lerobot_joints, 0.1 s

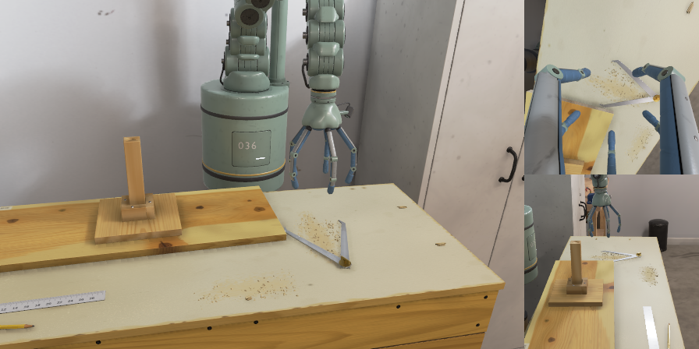R joints 7 10 -26 24 57 17 20, 475 106 139, 6 1 -100, 84 -54 5, 131, tips 0 -72 192, 68 -22 191, 42 58 191, -42 58 191, -68 -22 191. Torso joints 284. Camera 1450 -262 600, -89 20 -40, 21 98 3
{"j1.pos": 7.2, "j2.pos": 10.4, "j3.pos": -26.3, "j4.pos": 23.8, "j5.pos": 57.2, "j6.pos": 17.5, "j7.pos": 19.8, "grip.pos": 72, "thumb_x.pos": 0.0, "thumb_y.pos": -72.2, "thumb_z.pos": 191.5, "index_x.pos": 67.9, "index_y.pos": -22.0, "index_z.pos": 191.4, "middle_x.pos": 41.8, "middle_y.pos": 57.6, "middle_z.pos": 191.3, "ring_x.pos": -41.9, "ring_y.pos": 57.7, "ring_z.pos": 191.4, "little_x.pos": -68.4, "little_y.pos": -22.2, "little_z.pos": 191.4, "t1.pos": 283.6}

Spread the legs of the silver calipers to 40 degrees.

{"done": true}
